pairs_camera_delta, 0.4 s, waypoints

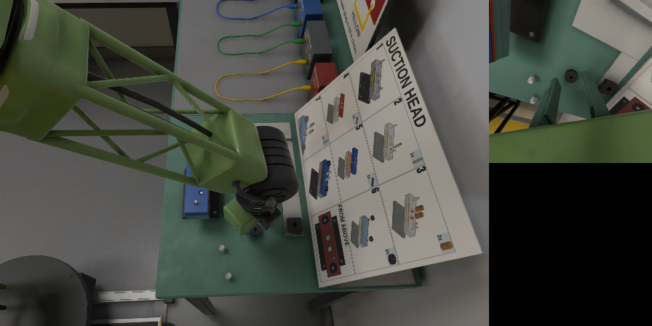R 19 122 661, -2 48 88, 76 -56 32, 37. Base. Camera 674, 2 -48 -88

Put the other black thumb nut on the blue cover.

position x=+4 y=+12 z=+10 rotation rx=+0.1 ry=-2.5 rz=-4.7 | base forward=+0 left=+0 turn_left=+0.0
